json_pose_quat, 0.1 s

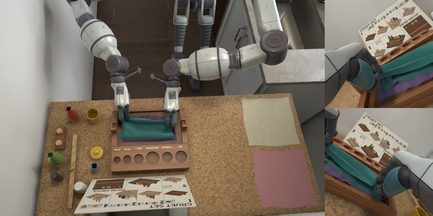R 744 -430 58, 45 3 -89, 89 2 45, 0, tips 21 47 154, 30 61 154, 6 62 155. L 774 -218 59, 48 2 -88, -88 -2 -48, 0, tips 21 -50 152, 30 -68 154, 6 -71 154. Base. Camera 1215 -303 1214, -40 4 -91, 3 100 3
{"right": {"position": [0.744, -0.430, 0.058], "rotation": [0.156, 0.678, 0.697, 0.174], "gripper": 0.000, "thumb": [0.021, 0.047, 0.154], "index": [0.030, 0.061, 0.154], "middle": [0.006, 0.062, 0.155]}, "left": {"position": [0.774, -0.218, 0.059], "rotation": [0.179, -0.692, 0.678, -0.170], "gripper": 0.000, "thumb": [0.021, -0.050, 0.152], "index": [0.030, -0.068, 0.154], "middle": [0.006, -0.071, 0.154]}, "base": [0.000, 0.000, 0.000]}

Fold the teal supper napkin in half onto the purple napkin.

{"right": {"gripper": 0.013, "thumb": [0.022, 0.039, 0.153], "index": [0.030, 0.077, 0.155], "middle": [0.006, 0.076, 0.155]}, "left": {"gripper": 0.016, "thumb": [0.021, -0.039, 0.153], "index": [0.030, -0.077, 0.154], "middle": [0.006, -0.077, 0.155]}}
